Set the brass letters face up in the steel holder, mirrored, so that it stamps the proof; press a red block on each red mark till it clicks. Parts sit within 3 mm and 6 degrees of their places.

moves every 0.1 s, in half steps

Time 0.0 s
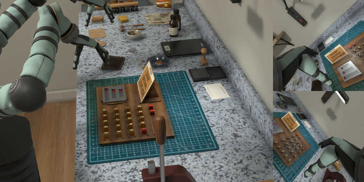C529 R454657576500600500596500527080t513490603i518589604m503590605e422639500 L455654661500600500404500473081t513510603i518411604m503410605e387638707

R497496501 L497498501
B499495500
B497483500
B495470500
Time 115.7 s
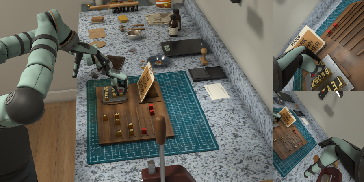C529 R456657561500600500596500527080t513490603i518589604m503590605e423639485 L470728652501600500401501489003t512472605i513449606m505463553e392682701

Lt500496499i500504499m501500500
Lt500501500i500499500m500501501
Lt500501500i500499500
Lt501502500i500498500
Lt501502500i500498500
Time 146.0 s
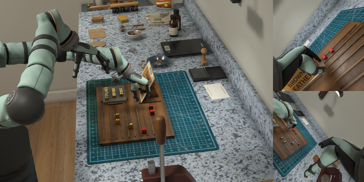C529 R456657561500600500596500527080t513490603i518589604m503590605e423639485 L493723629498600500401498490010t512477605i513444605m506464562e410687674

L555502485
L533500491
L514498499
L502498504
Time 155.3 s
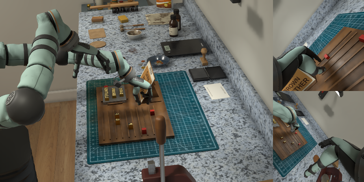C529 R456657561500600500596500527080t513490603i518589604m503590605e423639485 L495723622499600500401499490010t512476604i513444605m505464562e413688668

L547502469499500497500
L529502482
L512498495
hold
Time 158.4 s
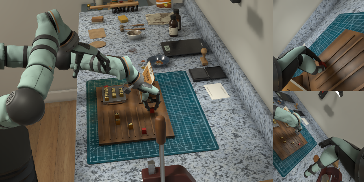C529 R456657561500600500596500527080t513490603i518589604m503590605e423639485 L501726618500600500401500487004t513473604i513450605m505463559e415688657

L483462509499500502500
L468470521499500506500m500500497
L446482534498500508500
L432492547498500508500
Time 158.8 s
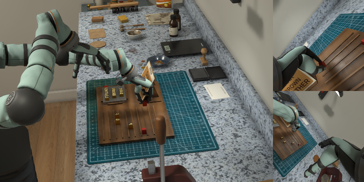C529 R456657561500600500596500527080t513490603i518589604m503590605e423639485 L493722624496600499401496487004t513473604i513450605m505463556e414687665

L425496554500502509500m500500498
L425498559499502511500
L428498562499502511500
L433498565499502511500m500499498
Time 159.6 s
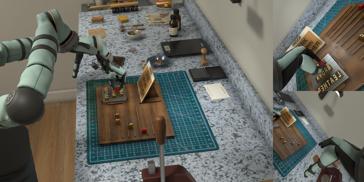C529 R456657561500600500596500527080t513490603i518589604m503590605e423639485 L466721654484599498402484490004t513473604i513450605m505462553e394689697

L468500581499502511500
L478502568500502509500
L488502546
L495498525
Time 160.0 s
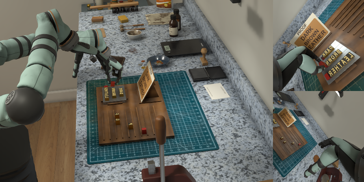C529 R456657562500600500596500527080t513490603i518589604m503590605e423639485 L462722666480598498403479491004t513473604i513450605m505462553e386688704

L497498510
hold
hold
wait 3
L499498497
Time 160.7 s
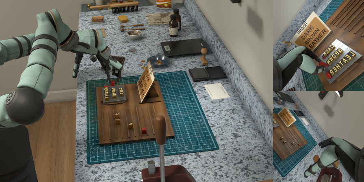C529 R456657561500600500596500527080t513490603i518589604m503590605e423639485 L462722667479598498403479491004t513473604i513450605m505462553e386688704

hold
hold
hold
L497508498504496500500
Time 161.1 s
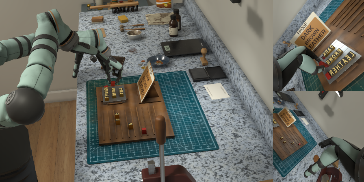C529 R456657561500600500596500527080t513490603i518589604m503590605e423639485 L462723667479598498403479490004t513473604i513450605m505462553e386688704

L498518496507494499500
L498514495505496498500
L498506495
L498502496
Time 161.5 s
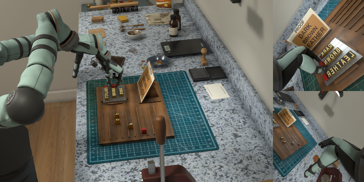C529 R456657561500600500596500527080t513490603i518589604m503590605e423639485 L462726666480598501403480487004t513473604i513450605m505462553e387689703

L499500497
L498502499
L498502499
L500500500
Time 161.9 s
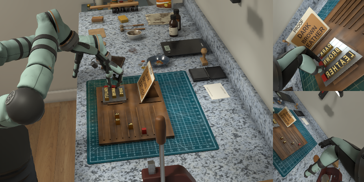C529 R456657561500600500596500527080t513490603i518589604m503590605e423639485 L462727666480598501403480487004t513473604i513450605m505462553e387690703

L502498501501500498500
L498500499501500489500
L494502499502500480500
L491504500503500474500
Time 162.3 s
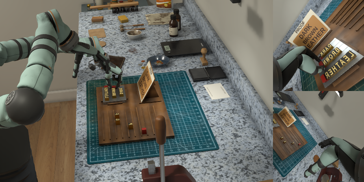C529 R456657561500600500596500527080t513490603i518589604m503590605e423639485 L462728666490599502401490487005t512473604i513450605m505462553e384692704

L488504500504500472500
L493502501501500482500
hold
hold
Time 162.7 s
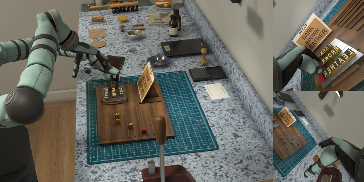C529 R456657561500600500596500527080t513490603i518589604m503590605e423639485 L462728666500600503401500487004t512473604i513450605m505462553e380695707

Lt502490497i502509497
Lt501497499i501503499
Lt500501500i500499500
Lt500501500
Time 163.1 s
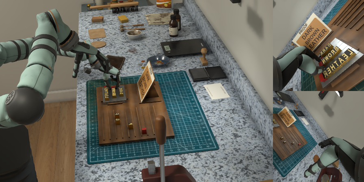C529 R456657561500600500596500527080t513490603i518589604m503590605e424639485 L462728666500600503401500487006t512474604i513448605m505462553e380695707

Lt500502500i499498500
hold
L497496498
L497486498
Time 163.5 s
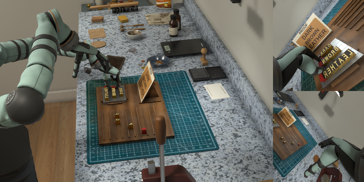C529 R456657561500600500596500527080t513490603i518589604m503590605e423639485 L462728666500600503401500487008t512475604i513447605m505462553e380695707

L497476498t500502500
L500472491t500501500i500499500m500500501
L507474479m500502503
L518482455i500498500m500501503
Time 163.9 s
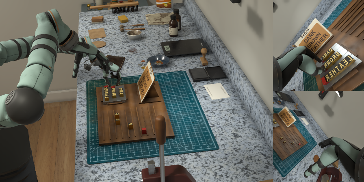C529 R455657562500600500596500527080t513490603i518589604m503590605e423639485 L463723663500600503401500487009t512476604i513446605m505463555e382692706

L526490434t501500501m500501506
L531496421500502500500
L531496417498502499500m500500503
L531496417m500500502
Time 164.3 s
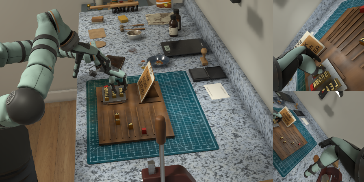C529 R456657561500600500596500527080t513490603i518589604m503590605e423639485 L470723645500600502401500488010t513476605i513444605m505464560e394692696

L531496417m500500502
L531496417498502499500
L531496417m500500502
L531498417m500499501
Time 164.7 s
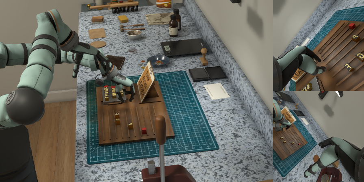C529 R456657561500600500596500527080t513490603i518589604m503590605e423639485 L478723627499600502401499488009t513476605i513444605m505464562e405692681

L531498417
L531496417498502499500
L531496417
L531496417
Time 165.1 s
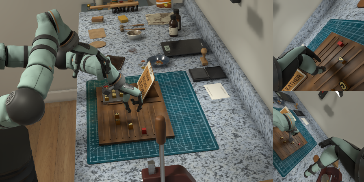C529 R456657561500600500596500527080t513490603i518589604m503590605e423639485 L485723608498600501401499489010t513476605i513444605m505463562e413690664

L532496419498500496500
L530500423498502496500t500501500
L527502428
L519502446
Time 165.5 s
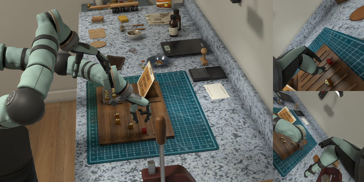C529 R456657561500600500596500527080t513490603i518589604m503590605e423639485 L491724591499600501401499490010t513477605i513444605m505463562e417687644

L511502469498500499500
L504498489
hold
hold
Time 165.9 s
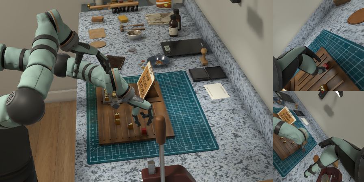C529 R456657561500600500596500527080t513490603i518589604m503590605e424639485 L493724588499600500401499490011t513477605i513444605m505463562e417686639

L496498502
hold
hold
hold
hold
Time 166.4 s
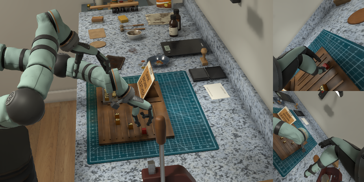C529 R456657561500600500596500527080t513490603i518589604m503590605e423639485 L493724588499600500401499490011t513477605i513444605m505463562e417686639

hold
L496512502500498500500t500502500i500498500
L496528502500494500500
L496524502
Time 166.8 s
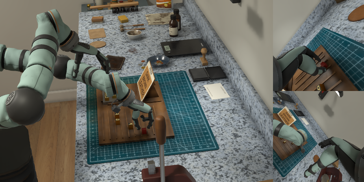C529 R456657561500600500596500527080t513490603i518589604m503590605e424639485 L493728588499600500401499487013t513479605i513443605m505463562e416688638

L497512501
L497504501
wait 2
Lt500496500i500502500
Lt500493500i500505500
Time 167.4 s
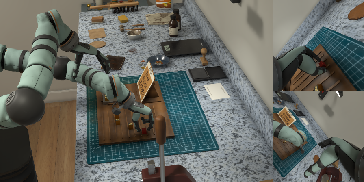C529 R456657561500600500596500527080t513490603i518589604m503590605e424639485 L493730588499600500401499487013t513479605i513443605m505463562e416689638

hold
Lt500494500i500505500
Lt500494500i500505500
Lt500497499i500503499
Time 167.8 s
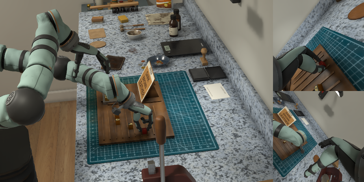C529 R456657561500600500596500527080t513490603i518589604m503590605e424639485 L493730588499600500401499487005t512473605i513447606m505463562e416689638

Lt501492497i501508497m500500499
Lt501487495i502512495m500500497
L497494501t501486495i502513496
L496480502m500500497
L495466504m500500497
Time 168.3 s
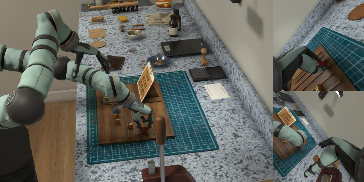C529 R456657561500600500596500527080t513490603i518589604m503590605e424639485 L493728588499600500401499487003t513471604i513448605m506463559e416688638

L494462510i502513495
L490464522499500502500m500500497
L482476547499500506500e503494548
L476488571499502506500e499504571
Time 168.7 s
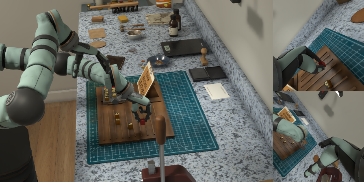C529 R456657561500600500596500527080t513490603i518589604m503590605e424639485 L491722593497600500401497487003t512471604i513448605m506463556e417686645

L472494590498502508500i502513496m500500498
L469496600500500509500
L465500602500500509500
L466498600500502509500t502487496m500499498
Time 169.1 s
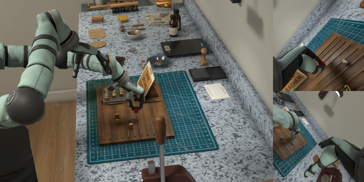C529 R456657561500600500596500527080t513490603i518589604m503590605e423639485 L485721614493600499401492488003t512471604i513448605m506463554e413689664

L468498601500502509500
L468498601500500509500
L467498603500500509500
L467498603500500509500
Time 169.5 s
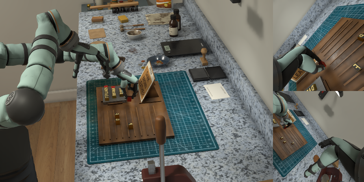C529 R456657561500600500596500527080t513490603i518589604m503590605e423639485 L479721636487599498401487489004t513471604i513448605m506462553e406691682

L467498603500502509500
L468498601500502509500
L470500593500500509500
L473500579500500509500
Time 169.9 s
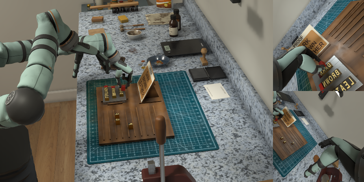C529 R456657561500600500596500527080t513490603i518589604m503590605e423639485 L472722657481598498402481490004t513471604i513448605m506462553e396691695

L482500556
L489500535
L493500517
hold
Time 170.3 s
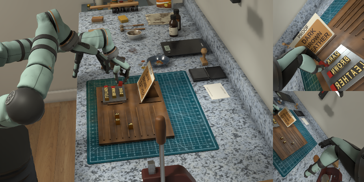C529 R456657561500600500596500527080t513490603i518589604m503590605e423639485 L470722666479598498403479490004t513471604i513448605m506462553e392691699

hold
hold
L498496499
hold
L499496497
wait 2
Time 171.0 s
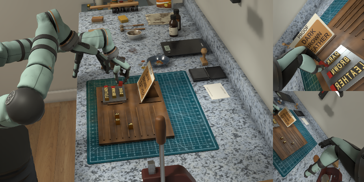C529 R456657561500600500596500527080t513490603i518589604m503590605e423639485 L470722666479598498403479490004t513471604i513448605m506462553e392691699

hold
L497508498503500499500
L496518495507498499500
L496514495
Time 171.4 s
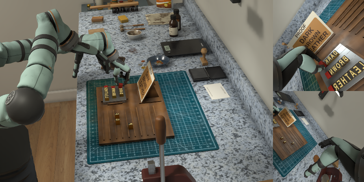C529 R456657561500600500596500527080t513490603i518589604m503590605e423639485 L470725665479598501403479489004t513471604i513448605m506462553e392692698

L498506496
L498502496
hold
L497500501
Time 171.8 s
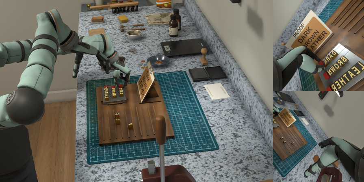C529 R456657561500600500596500527080t513490603i518589604m503590605e423639485 L470726665479598501403479489004t513471604i513448605m506462553e392692698

L497502501
L500502500
L503500499501500498500
L500500500501500489500
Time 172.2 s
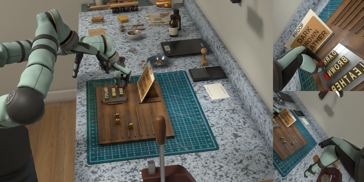C529 R456657561500600500596500527080t513490603i518589604m503590605e423639485 L470727665480598501403481489004t513472605i513449605m506462553e392693698

L494500499502500480500
L488504500503500474500
L488506500504500472500
L493502501501500482500
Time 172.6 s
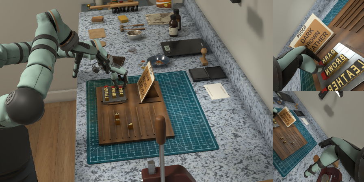C529 R456657561500600500596500527080t513490603i518589604m503590605e423639485 L469728665498600503401499488004t513472605i513449605m506462552e386697702

hold
hold
hold
hold
Lt500493498i501507498
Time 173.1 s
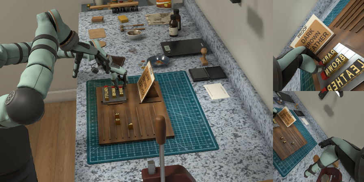C529 R456657561500600500596500527080t513490603i518589604m503590605e423639485 L469728665499600503401500488004t513472605i513449605m506462552e385698702

Lt501500500i500501500
Lt500501500i500499500
Lt500502500i500498500
Lt500502500i500498500
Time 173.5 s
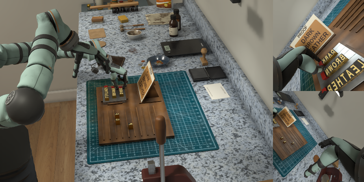C529 R456657561500600500596500527080t513490603i518589604m503590605e423639485 L469728665499600503401500488007t513474605i513447605m506462552e385698702

Lt500503500i500497500
hold
Lt500504500i500499500
Li500501500
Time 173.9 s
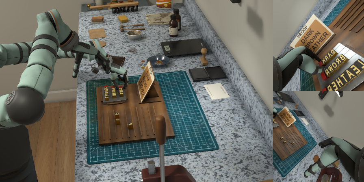C529 R456657561500600500596500527080t513490603i518589604m503590605e423639485 L469728665499600503401499488009t513474604i513444605m506462552e385698702

Lt500504500
L496492500498502499500
L496480500496502500500t500505501
L497472501496502500500
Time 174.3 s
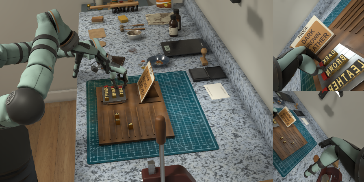C529 R456657561500600500596500527080t513490603i518589604m503590605e423639485 L469727665499600501401499489011t513477604i513445605m506462552e385697702

L497472501t500502501
L497480501t501500500m500501502
L498488499t500498500m500500504
Li500499500m500501504
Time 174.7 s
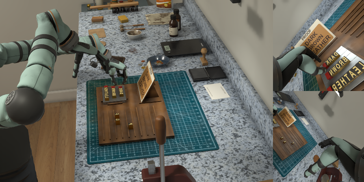C529 R456657561500600500596500527080t513490603i518589604m503590605e423639485 L469723665499600500401499490012t513478605i513445605m506463554e385695703

Lm500502504
Lm500501505
Lt504498500i500498500
Lt524487497i500484501m499498516
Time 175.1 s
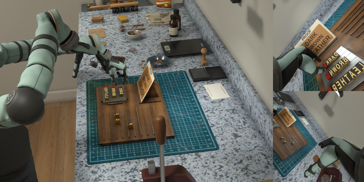C529 R456657561500600500596500527080t513490603i518589604m503590605e423639485 L469723665499600500401499490010t513477605i513444606m506464560e385695703

Lt539472487i502460494m497476541
Lt539458473i505444481m497432540
Lt518451463i507452476m499415515
Lt499460467i508473481m501432490
